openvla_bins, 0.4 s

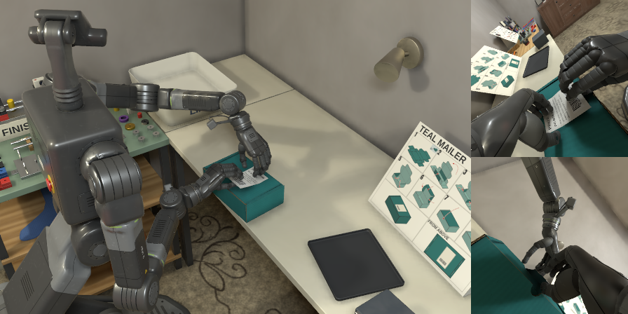R -3 68 1646, 80 15 58, 31 -93 -19, 17, tips 14 30 125, 21 62 125, 4 63 126, -13 63 121, -27 65 109. L 48 38 1699, 0 78 63, -65 -48 59, 40, tips 15 -19 124, 21 -74 126, 4 -75 125, -12 -75 122, -28 -77 109. Base. Camera 1894, -2 -80 -60

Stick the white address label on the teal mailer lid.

115 134 114 128 128 128 42 129 129 128 128 128 128 128 128 128 128 128 128 128 128 128 128 128 128 128 128 128 121 128 128 128 129 127 127 128 128 128 128 128 128 128 128 128 128 128 128
